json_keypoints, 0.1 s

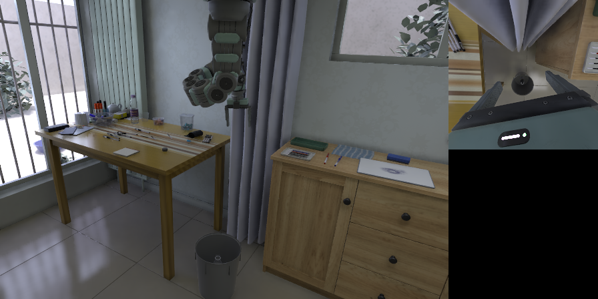R 479 -73 932, 6 -9 -99, -22 -97 7, 110. Base. Camera -1047 -15 1333, 94 1 -34, 2 -100 4
{"arm": {"points": [472.0, -62.6, 1051.4, 492.9, -10.0, 927.2, 464.7, -136.5, 936.9]}, "base": [0.0, 0.0, 0.000]}

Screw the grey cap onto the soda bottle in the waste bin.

{"arm": {"points": [472.2, -62.6, 1051.5, 493.2, -10.0, 927.3, 465.0, -136.5, 937.0]}}
